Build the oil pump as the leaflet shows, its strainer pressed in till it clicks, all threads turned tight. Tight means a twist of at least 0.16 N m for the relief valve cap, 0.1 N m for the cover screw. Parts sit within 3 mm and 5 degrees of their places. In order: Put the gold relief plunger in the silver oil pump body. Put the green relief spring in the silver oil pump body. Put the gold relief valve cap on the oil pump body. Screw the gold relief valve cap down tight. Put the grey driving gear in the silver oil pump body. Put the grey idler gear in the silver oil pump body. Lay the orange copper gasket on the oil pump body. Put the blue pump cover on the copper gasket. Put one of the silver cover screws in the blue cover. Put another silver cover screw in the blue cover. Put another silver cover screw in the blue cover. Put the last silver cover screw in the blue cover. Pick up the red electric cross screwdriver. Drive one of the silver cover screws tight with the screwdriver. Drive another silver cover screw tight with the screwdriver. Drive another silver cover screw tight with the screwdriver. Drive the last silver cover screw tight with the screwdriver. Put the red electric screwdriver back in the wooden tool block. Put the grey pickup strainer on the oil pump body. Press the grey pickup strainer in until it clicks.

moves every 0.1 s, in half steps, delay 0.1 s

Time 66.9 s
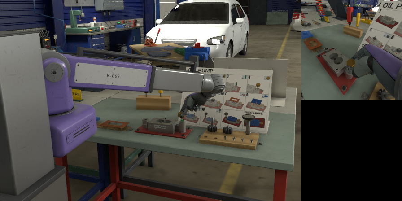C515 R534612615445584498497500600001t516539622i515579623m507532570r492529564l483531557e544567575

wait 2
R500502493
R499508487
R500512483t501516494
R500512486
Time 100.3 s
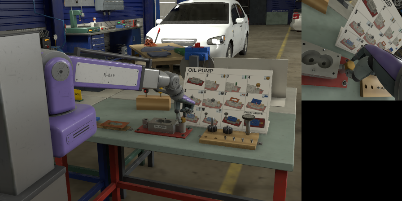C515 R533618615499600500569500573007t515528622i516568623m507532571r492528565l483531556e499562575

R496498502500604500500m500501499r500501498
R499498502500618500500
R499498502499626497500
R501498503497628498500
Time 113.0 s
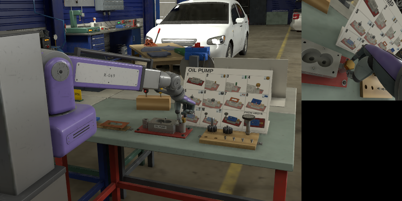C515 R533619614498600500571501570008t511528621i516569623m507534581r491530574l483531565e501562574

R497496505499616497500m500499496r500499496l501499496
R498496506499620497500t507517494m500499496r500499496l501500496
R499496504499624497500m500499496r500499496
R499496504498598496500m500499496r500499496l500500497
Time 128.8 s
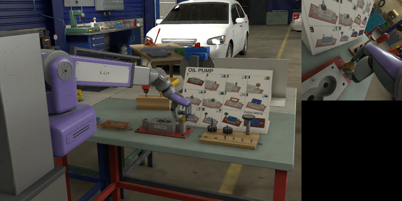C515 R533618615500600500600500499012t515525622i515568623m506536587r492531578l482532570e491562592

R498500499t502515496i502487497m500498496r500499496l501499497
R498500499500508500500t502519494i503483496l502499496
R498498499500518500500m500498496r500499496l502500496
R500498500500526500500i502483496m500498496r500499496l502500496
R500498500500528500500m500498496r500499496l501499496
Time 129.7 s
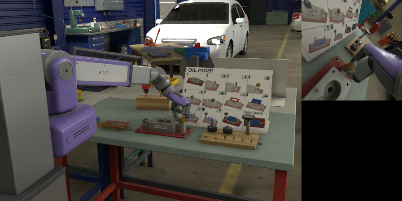C515 R533618615500600500597500474007t511528621i516567623m506533578r492529570l484530560e491562598

R498498499500496500500t509517495m500499496r500499496
hold
Ri502484496m500500497r500500497l500501499
hold
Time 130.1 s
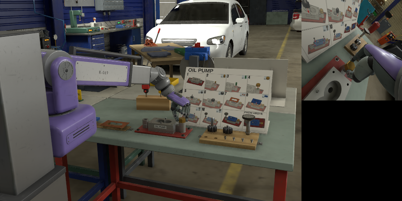C515 R533618615500600500597500475007t512528621i516567623m507532574r492528566l483530558e491562599

hold
Rt507513497i501488498m500500498
R500496500t502504499i500496499m501500500r500500499
Rt500499500i499500500m500500501r500500501
R499496497500498500500i500501500
R499496497500480500500t500499500
R499498497500462500500t500499500
R499498497500464500500t500497500i500502500
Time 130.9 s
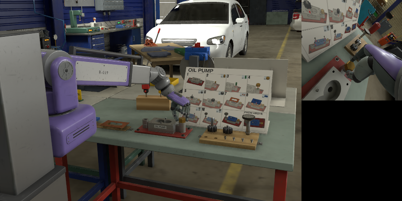C515 R533618615500600500598500478010t511526621i516570623m507532573r492528566l483531557e491562597

Rt501494500i500506500m500501503r500500503l500500502
Rt502495500i499506500m500502507r500501506l500500507
R501500498t503496500m500501506l500499508
Ri499501500m500500507r499502507l499501509
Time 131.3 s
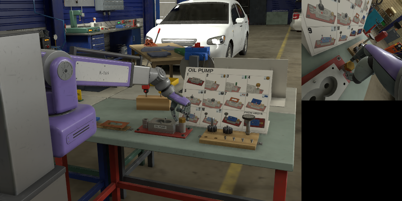C515 R533618615500600500600500494017t512521622i516574623m507533576r492528569l483531559e490562593

Rm500501506r499502505l499501507
Rr499502504
Rr500501502
R501500498m500501502l500501502
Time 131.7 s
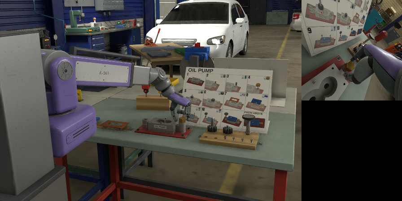C515 R533618615500600500600500494020t514520621i515575623m507534584r491531577l482532569e490562593

Rm499501502
hold
Rm500501502
Rm500502502
R500498500t501503501i500495500
R497496501500498500500t501504501i500494500
Ri500493500
Rt500505500i500493500
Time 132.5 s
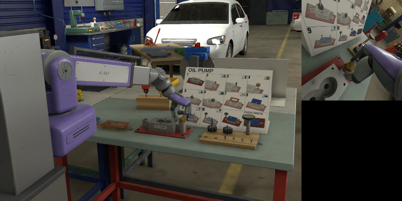C515 R533618615500600500600500494017t515522622i515572623m506537587r492531578l482532570e490562593

R500500500t500505499i501493499
Rt500505500i500498500
Rt500505500
Rt501505498i501493499m500499499r500500499
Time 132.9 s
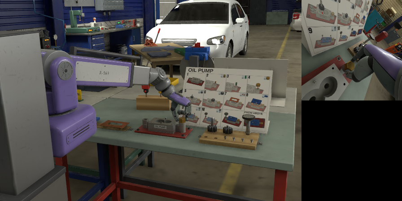C515 R533618615500600500600500495011t515526622i515569623m506537587r492531578l482532570e490562593

Rt501511496i502484497m500498496r500499496l501499497
Rt502517494i504478495l502499496
Ri503480495m500498496r500499496
Ri503480495m500498496r500499496l502500496
Rm500498496r500499496l501500496
Rm500499496r500499496
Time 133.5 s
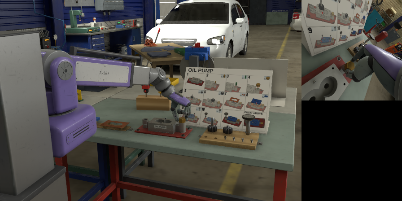C515 R533618615500600500600500495008t515527622i515567623m506534582r492530574l483531565e490562593

Rm501499496r500499496l501499496
R498498499502502501500m501499496r500499496l501500496
R498498499502510501500m500499496r500499496
R498498499500520500500m500499496r500499496l500500497
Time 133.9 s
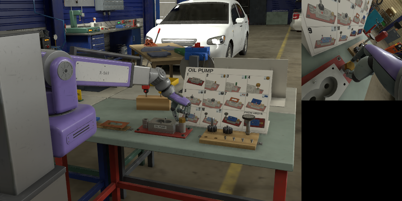C515 R533618615500600500600500494007t515527622i515567623m507533577r492529569l484531559e490562593

R498498499500528500500m500499496r500500496
R498498499500530500500
R498498499500530500500m500500497
R498498499500528500500
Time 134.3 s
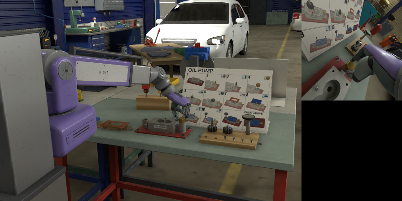C515 R533618615500600501597500477007t512528622i516567623m507532573r492528565l483531557e491562597

R498498499500522500500t507517494m500501498r500501498
R499498497500516500500
R499498497500496500500t510517494m500500498
hold
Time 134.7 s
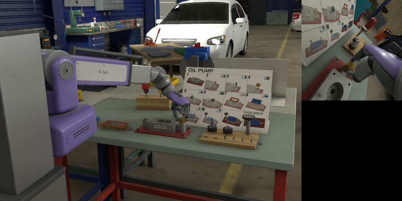C515 R533618615500600500594500466007t510527621i516566623m507533571r492529564l483531557e491562601

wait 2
Rt510518494i501482495
Rt507512497i501488498
R498496499t501503500i500497500r500500499
Rt500499500i501500500r500499500
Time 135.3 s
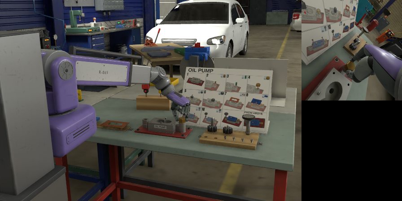C515 R533618615500600500595500470007t512527621i516567623m507532569r492529564l483531557e491562600

Ri500501500r499500500
R498498496499494502500t500499500r500501500
R498498496499470502500i500501500r500501500
R499500497500452500500t500496500i500503500
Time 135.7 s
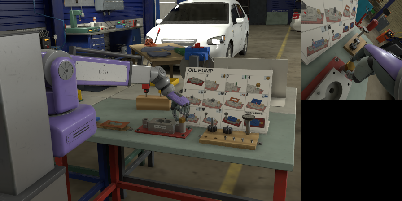C515 R533618615500600500596500471010t511526622i517569623m507532569r492529565l483531557e491562599

R499500497501462498500t502494500i500506500m500501507r500500503l500500505
R498498499501482498500t503495500i499507499m500501506r499501505
R500498500i499504499m499503513r499501506l499501509
Rt502499500i499501500m499502510l500501506
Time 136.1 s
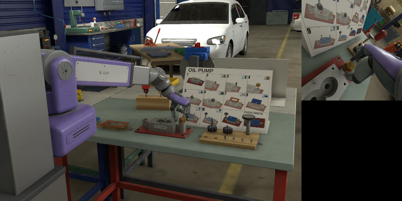C515 R533618615500600500600500493018t513521622i516574623m507533574r492529568l483530560e490562593

Rt501502500i499501500m499503510r499501508l500502509
Rt501505500i499497500
Ri500496500l500501505
R501500498499500502500t501504500i500496500
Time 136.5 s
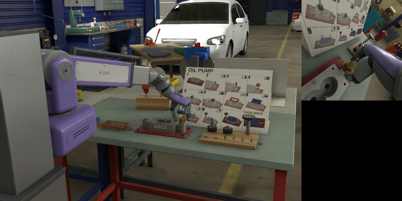C515 R533618615500600500600500493019t514522622i515576623m506536586r491531577l482532569e490562593

Rt500503500i500496500
R501500498t500503500i500496500
Rt500503500
Rt500499500i500496500
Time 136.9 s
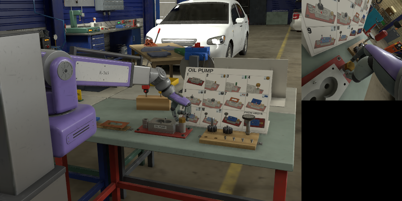C515 R533618615499600500600501493013t515526622i515570623m506536586r491531579l482532570e491562594

Rt500498500i500496500
Rt500501500i500499500
Rt501509498i501492499m500500499r500500498l501500499
Rt501516496i502486497m501498496r501499496l501499497
Rt502519494i503482496l502499496
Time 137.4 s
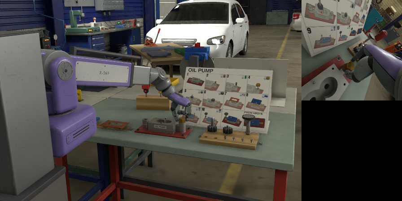C515 R533618615499600500600501493010t515526622i515567623m506536586r491531578l482532570e491562594

Rm500498496r500499496l502499496
Rt501519494i502481495m500498496r500499496l502500496
Rm500498496r500499496l501499496
R498498499500502500500m500499496r500499496l501499496
R499498497500512500500t502518494i503482496m500499496r500499496l501499496
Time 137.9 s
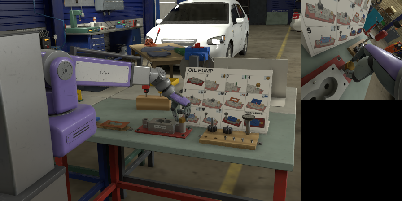C515 R533618615499600500600500493007t515527622i515567623m507533580r492530573l484531564e491562594

R499498497500522500500m500499496r500499496
R501498498500528500500m500499496r500499496
R498498499500530500500m500499496r500499496l500501499
R498498499500530500500
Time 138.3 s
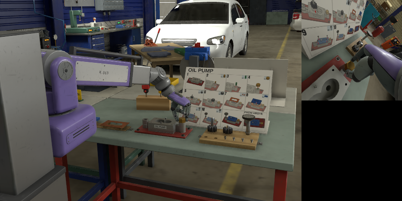C515 R533618615499600500598500482007t513527622i516567623m507532576r492528569l484530559e491562596

R499498497500528500500t506518494m500500497r500500496l500501499
R499498497500522500500
R499498497500514500500
R499498497500494500500t509518494m500501498r500500497l500500499
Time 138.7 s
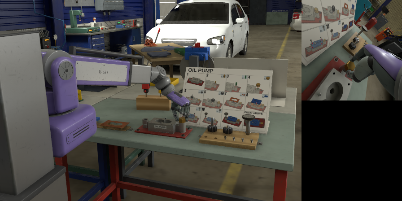C515 R533618615500600500594500465006t511528621i517567623m507532572r492528566l483531558e492562601

hold
Rt511518494r500501498
hold
hold
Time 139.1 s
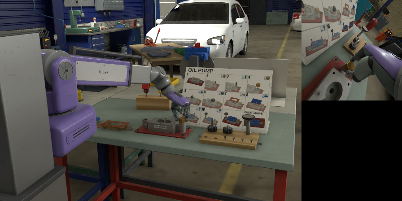C515 R533618615500600500595500468007t512528622i517567623m507533570r492529564l483531556e491562600

Rt505511497i500490498
R500496500t500501500i500499500r500499500
Rt500499500i500501500
R498496499500498500500
R498498499500474500500t501499500i500501500
R499498497500450500500
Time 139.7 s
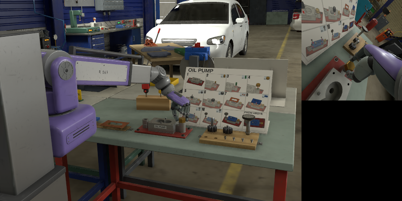C515 R533618615500600500595500470010t511526622i517569623m507533570r493528565l483531556e491562600

R499498497501456498500t500496500i500504500
R499498497501478498500t501494500i499507500m500501508r499501505l500499504
Rt502495500i499506500m500501511r499501506l500500508
Rt503497500m500502511r499503510l500500507
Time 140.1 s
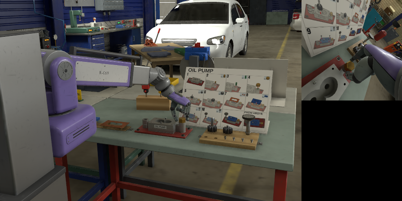C515 R533618615500600500600500492017t512522622i516574623m507533574r492528567l483530558e490562594

Ri499500500m500501506l500502509
Rt501504500i499491499m499503507r500502507l499502508
Rt501506500i500490499r500501504
R501500498501498503500i500491499
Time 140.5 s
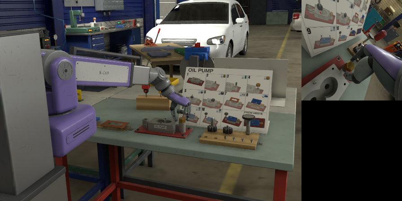C515 R533618615500600500600500492017t515522622i515571623m506535584r492531577l482531568e490562594

Rt500504500i499500500
R498500499t500504500i500503500
R498500499t500501500i500501500
Rt500507498i501492499m500499498r500499498l501500499
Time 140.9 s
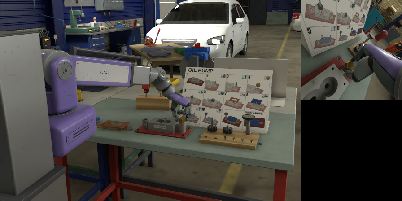C515 R533618615499600500600501493012t515526622i515570623m506537587r492531578l482532570e491562593

Rt501513495i502484497m501498496r500499496l502499496
Rt502516494i503482496m501498496
Rt502517494i503482496m500498496r500499496l502499496
Ri502483496m500498496r500499496l501499496
Rm500498496r500499496l501499496
R500498500500508500500m500499496r500499496l501499496
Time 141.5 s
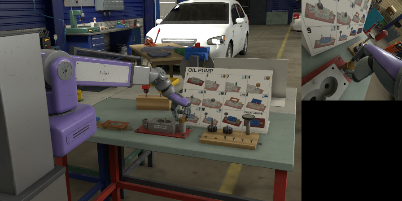C515 R533618615499600500600501493008t515528621i516567623m506534582r492530574l483531565e491562593

R500498500500518500500m500499496r500499496l501500497
R500498500500526500500m500499496r500499496l501500497
R498498499500528500500m500499496r500499496
R499498497500528500500m500499496r500499496
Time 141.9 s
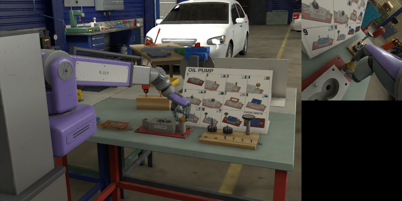C515 R533618615499600500599501484007t514528621i515567623m507533577r492529569l484530560e491562596

R499498497500528500500t505516495m500499496r500500496l500501499
R499498497500524500500
R499498497500518500500t508516495m500500497r500500497l500501499
R499498497500494500500
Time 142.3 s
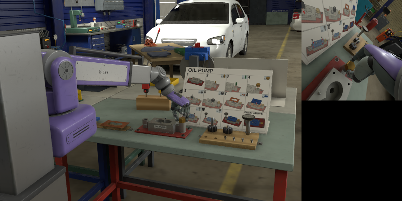C515 R533618615500600501594500467006t511528621i516567623m507532572r492528566l484530557e491562600

hold
Rt509517495m500501499r500501498
hold
hold
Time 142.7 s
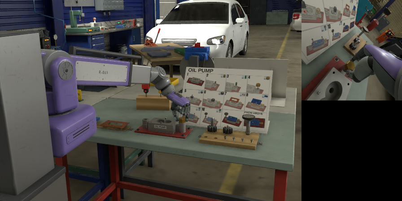C515 R533618615500600500595500470007t512528621i516567623m507533570r492529565l483531557e491562599

Rt505509498i500491499r500500499
R500496500t500501500i500499500r500499500
Rt500499500i500501500m500499500
R500496500500496500500
R499498497500474500500t501499500i500501500
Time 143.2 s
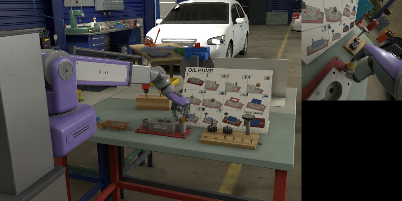C515 R533618615500600500595500470009t511526622i516569623m507532570r493528565l483531557e491562600

R499498497500454500500
R499498497500460500500t500496500i500504500
Rt501494500i499506500m500500503r499501505l500500506
Rt502495500m500502510r499501506l499500505
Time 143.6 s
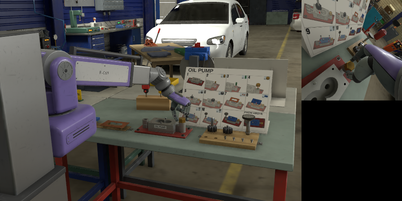C515 R533618615499600500600501492012t512524622i516571623m507532570r493528565l483531557e491562594

Rm500502509r499503510l499501509
Rt502499500r499502506l500500505
Rt501504500i500490499m499503509r500502506l500502509
R499500497499500497500t501505500i500488499
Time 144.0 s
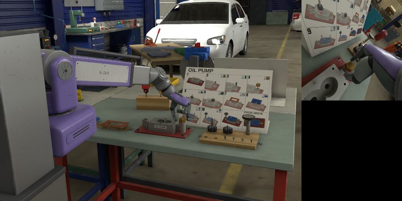C515 R533618615500600500600500492019t514520622i515575623m507534579r491530575l482531565e490562594

hold
Rt500504500i500501500
R498500499t500503500
Rt500503500
Ri501494499l500500499
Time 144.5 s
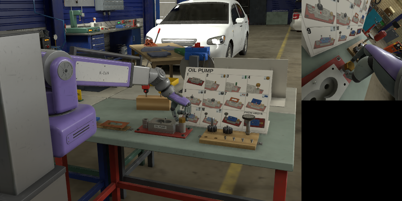C515 R533618615501600500600499493012t515526622i515569623m506536587r492531578l482532570e490562594

Rt501510497i502487498m500499496r500499496l501499497
R501500498t502516495i503481496m501498496l501499496
Rt502516494i502482496m501498496r500499496l502499496
Rt502516495i502482496m500498496r500499496l502499496
Rm500498496r500499496l501499496
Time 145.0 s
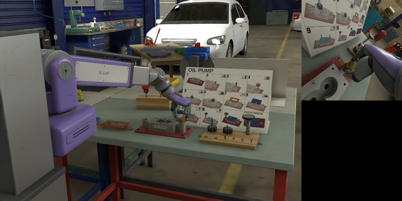C515 R533618615501600500600499492008t515527621i516567623m507534583r492530575l483531566e490562594

R498498499500508500500m500499496r500499496l501499496
R498500499500518500500m500499496r500499496l501499496
R498500499500526500500m500499496r500499496
R498500499500528500500m500499496r500499496l500500498
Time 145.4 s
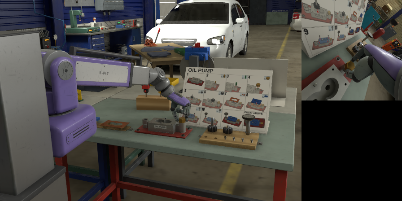C515 R533618615501600500599499486007t514528621i516567623m507533578r492529570l484530561e490562595

R499498497500528500500m500499496r500499496
R499498497502530501500
R499500497502530501500t506516495m500500497r500500496l500501499
R499500497499530502500
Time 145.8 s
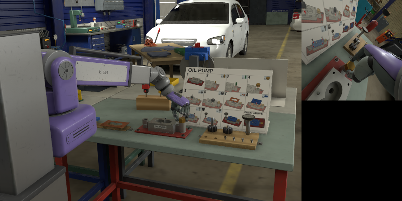C515 R533618615501600500595499468006t511528621i517567623m507532573r492528567l483530559e491563599

R498498499499524502500
R500498500500492500500t510516495m500501497r499501497l500501499
hold
R499498497
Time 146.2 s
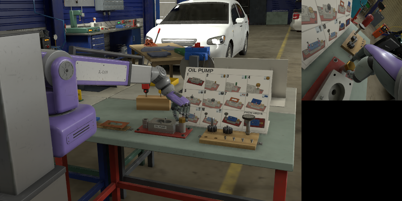C515 R533618615501600500593499463007t511528621i517567623m507533571r492529564l483531557e492563603

hold
hold
R500498500502510501500t510517495r500500499
R500498500502520501500
R500498500501526503500
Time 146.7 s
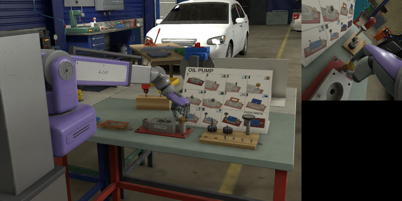C515 R533618615501600500593500464007t512528621i516567623m507533570r492529564l483531556e491563601

R500498500499524502500
R498498499500516500500t512517494i501483496
R498498499500500500500
hold
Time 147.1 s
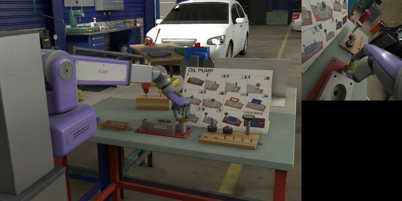C515 R533618615500600500587500451008t512527621i517567623m507533570r492529564l483531556e493562605

R501498498
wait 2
Rt510516495i501485497
R500496500t505507498i500493499
Rt500499500i500501500r500500499
Rr501500500
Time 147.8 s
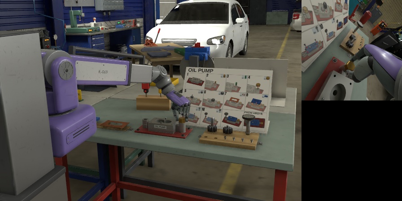C515 R533618615500600500589500454008t513526622i517567623m507533570r492529564l483531556e493562604

Ri500501500r499500500
R499498497t501500500i500501500r499500500
Rt501498500i500502500m500500501r500500501l500500501
Rt501494500i500506500m500500503r500500503l500500502
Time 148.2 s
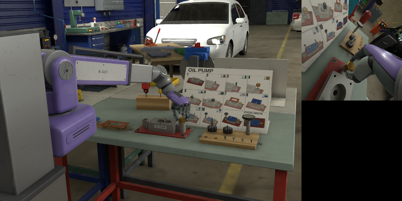C515 R533618615500600500588500453011t513525622i517569623m507533570r492529564l483531556e493562604

Rt501494500i499506500m500500507r500501505l500499506
Rt502496500m500502511r500501506l500500510
Rt502502500i499498500m499504514r499502511l500501512
R504486498498490499500t501506500i499494500
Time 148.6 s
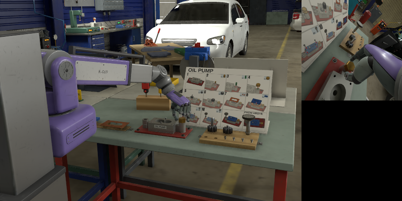C515 R533618615500600500588500453020t514519622i516575623m507533579r492530571l482531563e493562604

R511468498495480497500i499493499
R518460495492468494500t500505500
R522468493489462495500t501506499i501493499
R524478492489458495500t501507498i501492499m501499497r500500497l501500499
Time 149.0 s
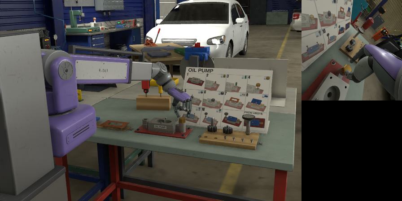C515 R535613615502600497594497466012t515525622i515567622m506537587r491531578l482532570e493559602

R524484492489458495500t501506498i501492499m501498496r500499496l501500498
R523488494488458492500t499499501i499506501m500500501r501500500l500501501
R523490494488458492500t500504500i500501500m500500502r500500501
R523492494488458492500t501518494i502485495m500499498r500500498l501500499
